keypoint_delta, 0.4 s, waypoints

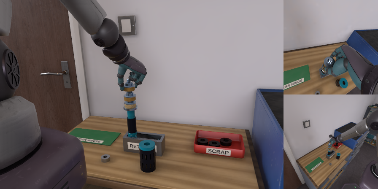R -53 205 768, -20 93 31, 85 1 52, 22, tips 15 21 125, 15 72 125, 6 45 63, -10 43 55, -22 42 51. Base. Camera 466, -1 30 95, 100 5 0

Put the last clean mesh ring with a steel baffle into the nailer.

R501511500496499499504499504t500497500i500503500m500500500r500500500l501499500 B500500500
